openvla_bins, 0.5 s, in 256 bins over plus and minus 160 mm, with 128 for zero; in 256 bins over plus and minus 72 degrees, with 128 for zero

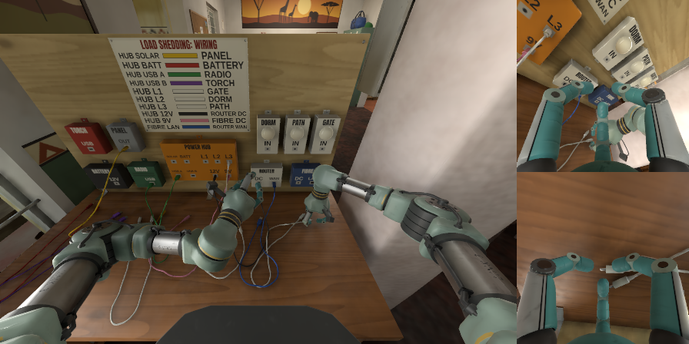R 228 206 732, 0 81 59, -95 -18 24, 30, tips 0 -23 133, 20 11 132, -20 12 133. L -22 29 554, 30 -56 77, 17 -77 -62, 32, tips 0 24 146, 21 -12 146, -21 -12 147. Base. Head 0 36. Camera 610, 0 -81 -59

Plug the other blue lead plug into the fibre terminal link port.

118 135 130 128 128 128 54 128 128 128 128 128 128 128 128 128 128 128 128 128 128 128 58 128 128 128 128 128 128 128 128 128 128 128 128 128 128
